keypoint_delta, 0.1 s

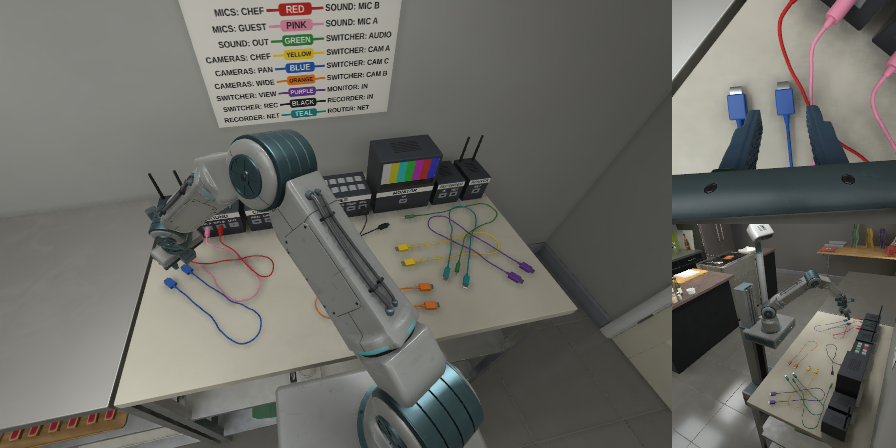R -423 662 473, -34 91 25, 58 -1 82, 38. Base. Camera 737, 0 74 67, 100 0 0

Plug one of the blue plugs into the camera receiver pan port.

R499504502500499499499499499
